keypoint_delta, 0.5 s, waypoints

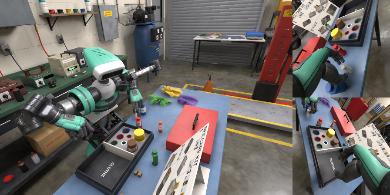R -303 458 490, 0 100 0, 96 0 27, 36, tips 15 22 124, 23 72 125, 6 72 125, -10 40 66, -22 39 59. L -107 586 874, 1 100 0, -27 0 96, 36, tips 15 -21 124, 24 -71 125, 6 -72 125, -10 -40 66, -21 -39 60. Base. Camera 663, -3 49 87, 100 5 0

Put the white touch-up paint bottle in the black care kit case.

R500500500495500499504500501i500500500m500500500r500500499l501500499 L500503500504501488497501512t500495500i500503500m500503500r500500500l500500499 B500500500
